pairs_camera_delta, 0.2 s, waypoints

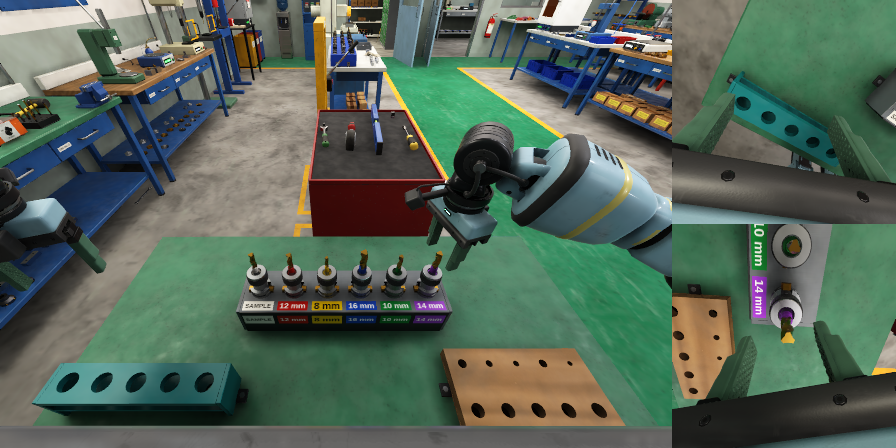R 207 53 511, 0 73 68, -30 -65 70, 56. L -439 78 420, -1 74 68, 94 -23 26, 90. Base. Head 0 42. Camera 600, 0 -74 -67

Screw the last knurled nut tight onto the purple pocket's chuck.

R: position x=+13 y=-20 z=-30 rotation rx=+0.0 ry=-12.5 rz=-11.3 grip=+34 | L: position x=+0 y=+0 z=+0 | base forward=+0 left=+0 turn_left=+0.0
